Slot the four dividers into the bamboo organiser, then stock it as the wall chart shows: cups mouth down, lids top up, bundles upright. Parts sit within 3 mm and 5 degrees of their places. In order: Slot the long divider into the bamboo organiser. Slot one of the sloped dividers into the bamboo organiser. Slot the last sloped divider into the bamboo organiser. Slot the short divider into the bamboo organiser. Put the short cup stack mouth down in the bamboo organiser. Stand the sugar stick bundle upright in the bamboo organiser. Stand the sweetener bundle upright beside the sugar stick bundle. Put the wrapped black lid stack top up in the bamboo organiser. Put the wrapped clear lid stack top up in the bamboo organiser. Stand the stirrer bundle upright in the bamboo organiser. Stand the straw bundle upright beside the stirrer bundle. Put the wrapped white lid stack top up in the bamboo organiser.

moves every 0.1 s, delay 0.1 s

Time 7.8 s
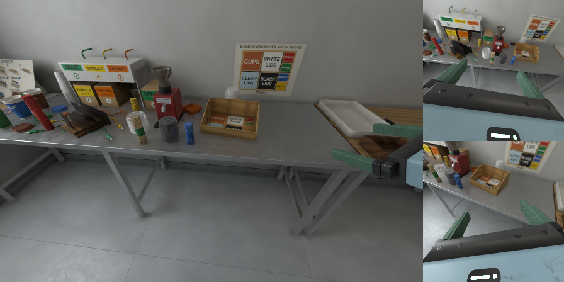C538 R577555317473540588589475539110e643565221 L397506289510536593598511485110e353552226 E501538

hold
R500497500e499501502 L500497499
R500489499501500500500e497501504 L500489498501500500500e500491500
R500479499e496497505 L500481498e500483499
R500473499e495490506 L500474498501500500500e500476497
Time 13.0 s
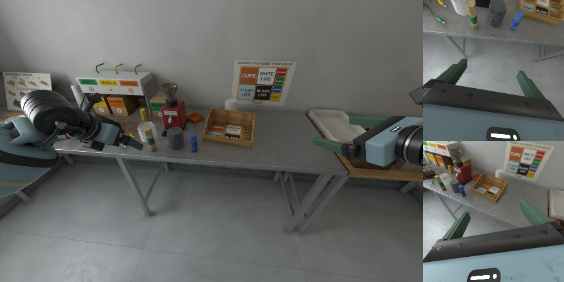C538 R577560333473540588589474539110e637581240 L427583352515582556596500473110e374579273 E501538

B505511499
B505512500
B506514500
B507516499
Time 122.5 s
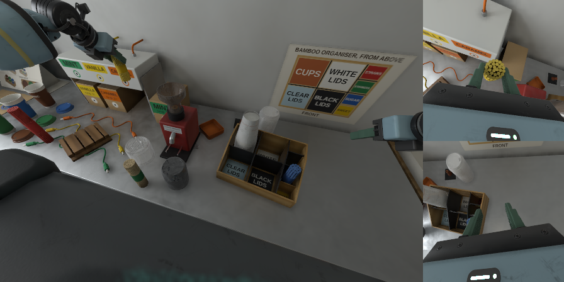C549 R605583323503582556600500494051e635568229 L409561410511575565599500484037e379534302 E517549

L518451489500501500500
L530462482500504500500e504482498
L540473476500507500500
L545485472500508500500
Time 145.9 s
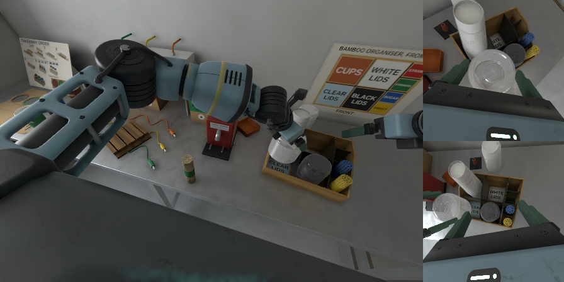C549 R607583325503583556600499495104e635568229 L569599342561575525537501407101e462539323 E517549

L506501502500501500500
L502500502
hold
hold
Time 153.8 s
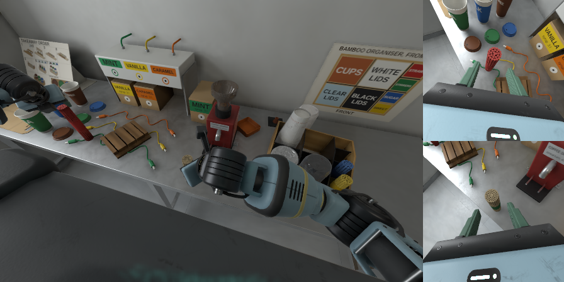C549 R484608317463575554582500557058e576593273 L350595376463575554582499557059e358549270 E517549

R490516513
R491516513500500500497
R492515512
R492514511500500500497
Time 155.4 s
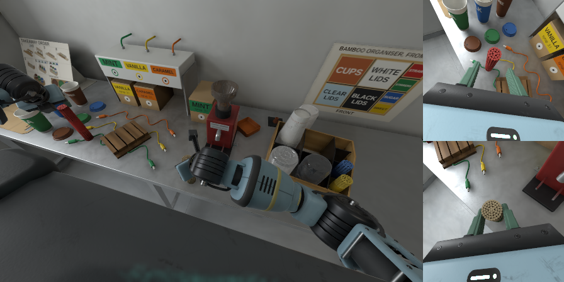C549 R477621327462576553582500558037e570595273 L350595376463575554582499557059e358549270 E517549

R520474502500504500500
R536474504500508500500
R546475504500510500500
R551476505500511500500
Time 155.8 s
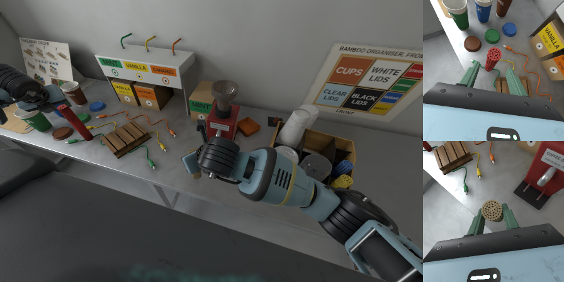C549 R486611328465576556585500553037e575592274 L350595376463575554582499557059e358549270 E517549

R552476506500511500500
R552477506500510500500
R552477505500510500500
R552477505500511499500
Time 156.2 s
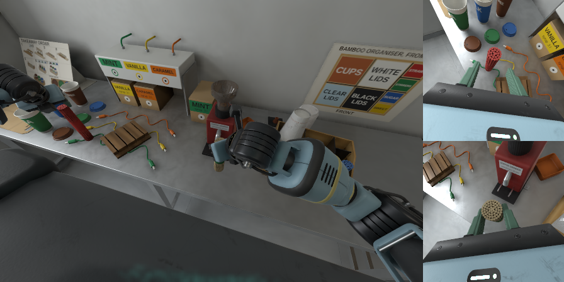C549 R508600330474575560592500539037e589588271 L350595376463575554582499557059e358549270 E517549

R553478505500511499500
R554481506500511500500
R554483505500511500500
R555485505500511500500
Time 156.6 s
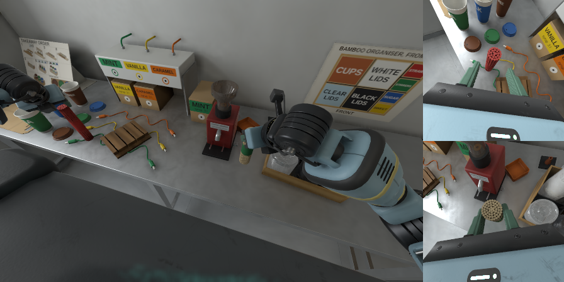C549 R532591332485576564597500523037e602584266 L350595376463575554582499557059e358549270 E517549

R556487505500511500500
R556490505500511500500e527488480
R557493505500512500500
R557495505500512500500
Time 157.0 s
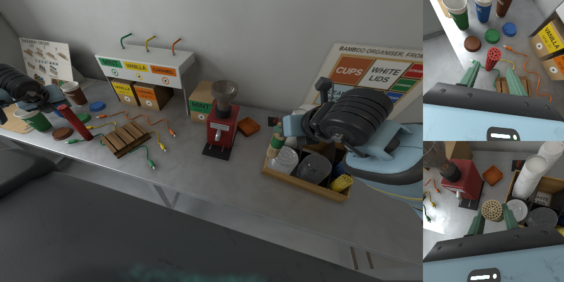C549 R556585334495576565600500507037e614579258 L350595376463575554582499557059e358549270 E517549

R557499505500512499500
R557500505500512499500
R558502504500512500500
R557504504500512500500
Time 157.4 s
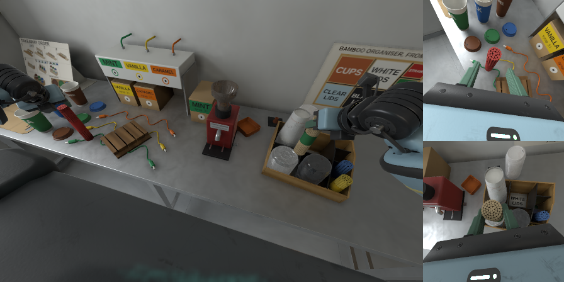C549 R581585336508576565599499489037e623576249 L350595376463575554582499557059e358549270 E517549

R557505504500512500500
R556505505500511500500
R555505504500511500500
R551505503500511499500
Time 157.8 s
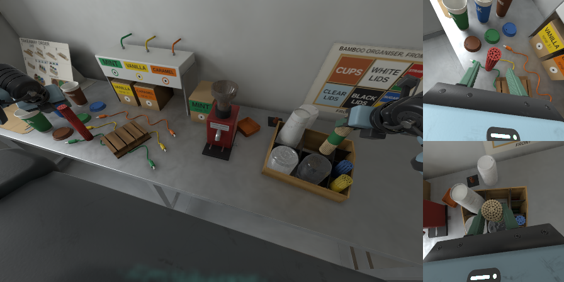C549 R606587338519576562596500472037e628575241 L350595376463575554582499557059e358549270 E517549

R542504503500509499500
R531503502500506500500
R518501501501503500500
R508501500
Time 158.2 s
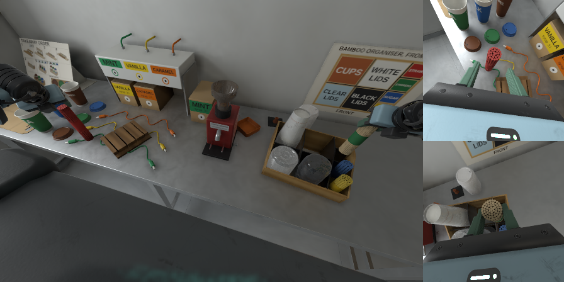C549 R625589339527576559591499460037e630573237 L350595376463575554582499557059e358549270 E517549

R502500500500501500500
R501500500
hold
R500500500
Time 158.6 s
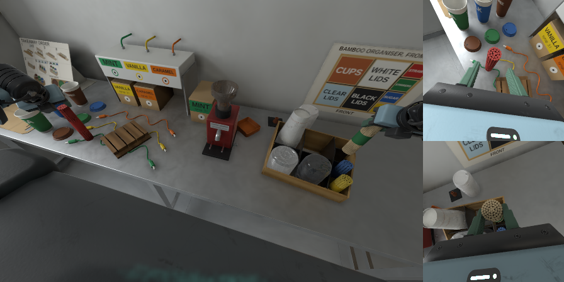C549 R627589339528576559591500458037e630573237 L350595376463575554582499557059e358549270 E517549

hold
hold
R500510500
R500521500500500499500
R500530500
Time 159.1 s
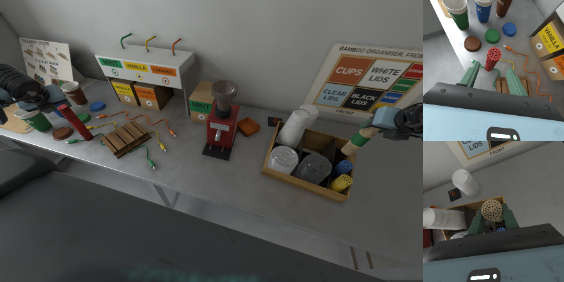C549 R627592339528576559591499458037e630574237 L350595376463575554582499557059e358549270 E517549

R500533500
R500535499
R500535500
R499533500
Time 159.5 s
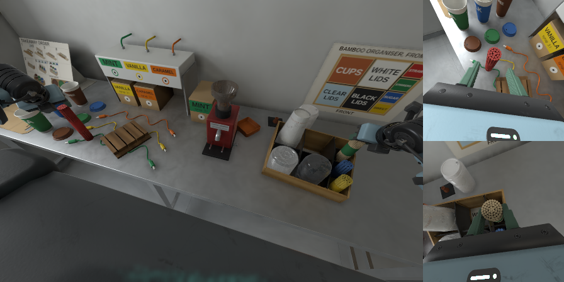C549 R627606339528576559591499458037e629579234 L350595376463575554582499557059e358549270 E517549

R499529500
R500521499
R500514500
R500510500
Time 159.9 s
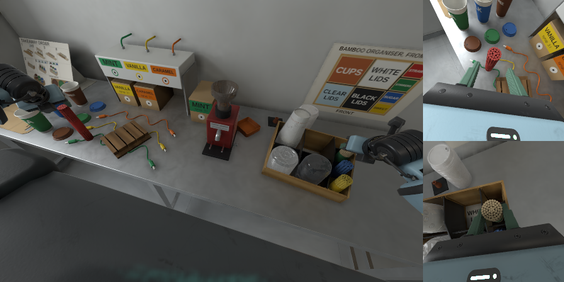C549 R627617339528576559591499458037e628584232 L350595376463575554582499557059e358549270 E517549

R500508500
hold
hold
R500501500500500500513
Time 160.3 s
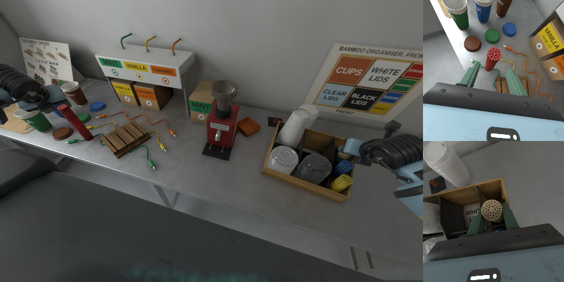C549 R627620339528575559591499458037e627585231 L350595376463575554582499557059e358549270 E517549

hold
R500501500
hold
hold
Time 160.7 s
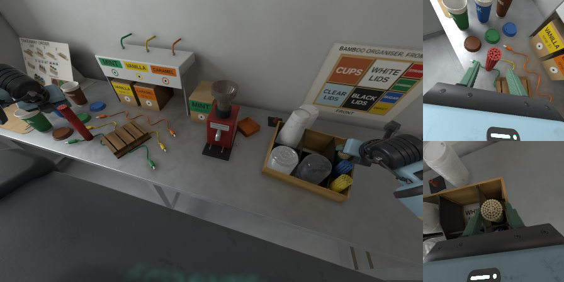C549 R627620339528576559591499458050e627585231 L350595376463575554582499557059e358549270 E517549

hold
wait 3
L497508506500500500497
L494515513500500501500
L492519515500500501497
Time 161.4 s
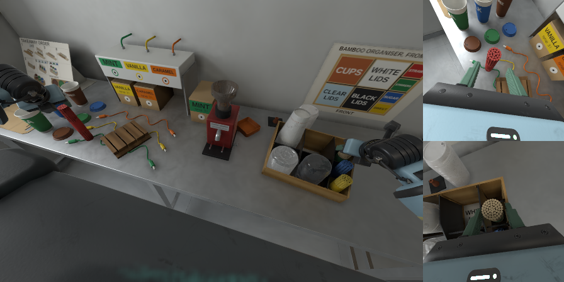C549 R627620339528575559591499458050e627585232 L349596377463575554582499557056e358549271 E517549

L491519514
L491520512500499500497
L491519511
L491518510500500500497
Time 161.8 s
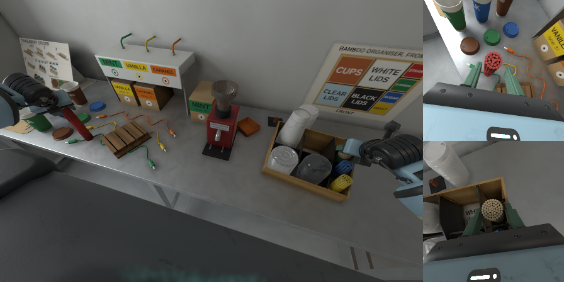C549 R627620339528576559591499458050e627585231 L346604383462575554582500558050e361547278 E517549

L492515509
L496509505501500500497
L499504502
L500501500500500500497
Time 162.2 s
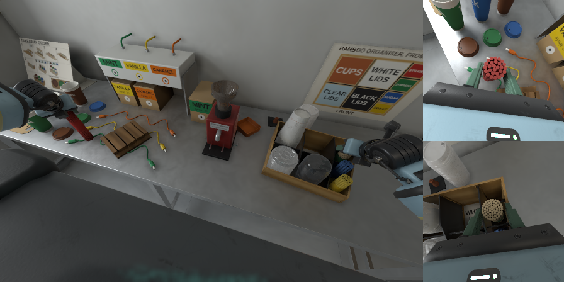C549 R627620339528576559591499458050e627585231 L342610386462575554581500558044e364547283 E517549

hold
L500500500500500500497
hold
L500500500500500500497
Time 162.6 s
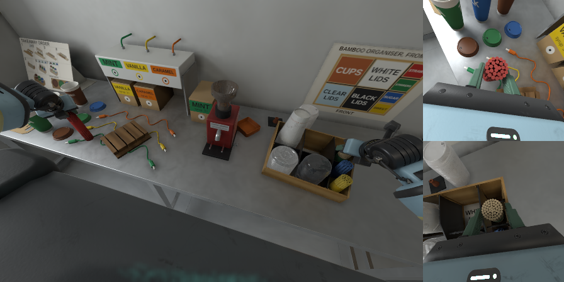C549 R627620339528576559591499458050e627585231 L342611387462575554581500558038e364547283 E517549

hold
R500498500 L500498500500500501497
R500491500 L500490500
R500481500 L501480500500500500500
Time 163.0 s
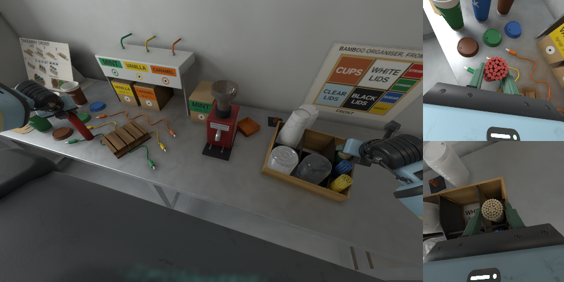C549 R627620339528576559591499458050e627585231 L342611387461575554581500558036e364547283 E517549

R500470500e506486504 L501470500500500499497
R501462500 L501465501
R501460500 L501469500
R500463500 L501477500
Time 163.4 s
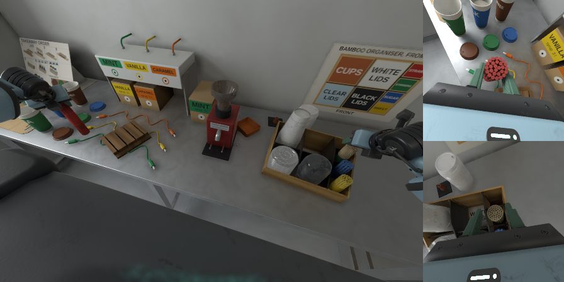C549 R627608339528575559591499458050e629580233 L343599387462575554581499558036e363546281 E517549

R500470500 L500487501
R500478501 L500495501
R500489501
R500496500
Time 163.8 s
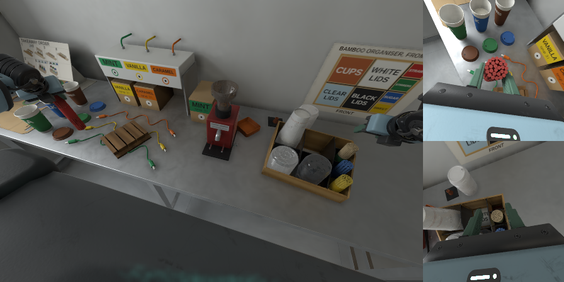C549 R627595339528576559591499458050e630575235 L343593387462575554581500558036e362546280 E517549

hold
hold
hold
B501499500
B504494500
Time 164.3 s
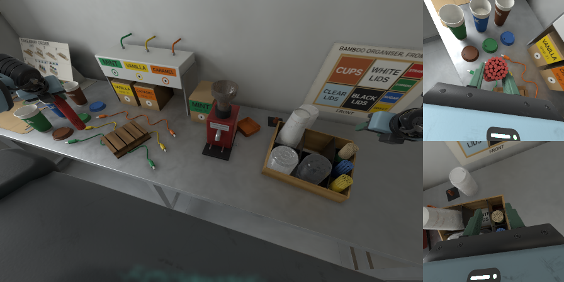C549 R627594339528575559591499458050e630575235 L343592387462575554581499558036e362546280 E517549

B509488500
B514483500
B519477499
B522473499
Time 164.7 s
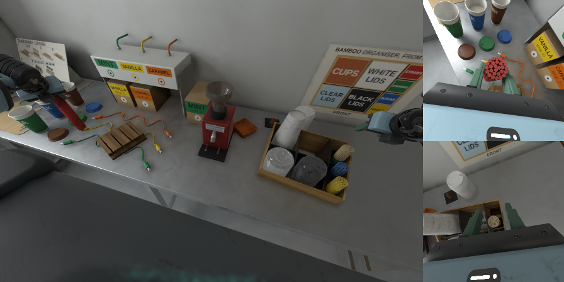C549 R627594339528575559591499458050e629575235 L343592387462575554581499558036e361546280 E517549

B525469500
B527467500
B528465499
B529465499
